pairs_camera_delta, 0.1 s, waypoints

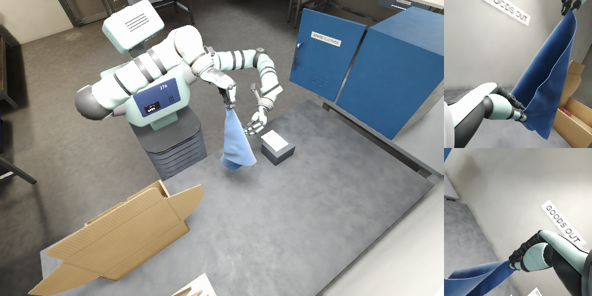R 23 -124 638, 24 73 63, 72 30 -63, 0, tips 11 35 105, 18 43 106, 3 41 105. L 95 -69 865, -77 61 21, -37 -69 63, 0, tips 11 -34 106, 17 -43 106, 3 -41 106. Base. Camera 925, -7 -60 -79

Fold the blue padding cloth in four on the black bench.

R: position x=-26 y=+20 z=+9 rotation rx=+0.3 ry=+0.2 rz=+0.6 thumb thumb_x=+3 thumb_y=+13 thumb_z=-4 index index_x=-1 index_y=-8 index_z=-3 middle middle_x=+1 middle_y=-4 middle_z=-2 | L: position x=+21 y=-20 z=-9 rotation rx=+1.6 ry=+8.2 rz=-8.1 thumb thumb_x=+3 thumb_y=-18 thumb_z=-5 index index_x=-1 index_y=+11 index_z=-4 middle middle_x=+1 middle_y=+6 middle_z=-3 | base forward=+0 left=+0 turn_left=+0.0
